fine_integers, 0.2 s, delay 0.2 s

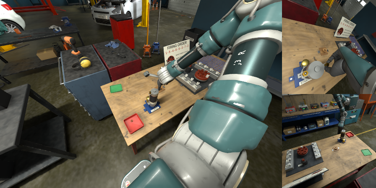R 399 -444 1061, 1 1 -100, 61 -79 0, 2, tips 15 34 124, 16 57 125, 7 45 62, -10 42 56, -22 42 51. Base. Head -38 50. Camera 112 -53 1549, 51 -39 -77, -62 -79 0
39914,-44437,106084,-29689,-10144,-162,182,1505,3407,12419,1597,5695,12515,665,4483,6242,-999,4240,5595,-2187,4180,5051,0,0,0,-6637,8736

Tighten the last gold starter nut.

39765,-44326,106014,-31175,3796,-106,1,1698,4528,12063,1799,4595,12097,661,4485,6233,-1051,4197,5668,-2133,4131,5082,5,-7,-2,-6614,8733
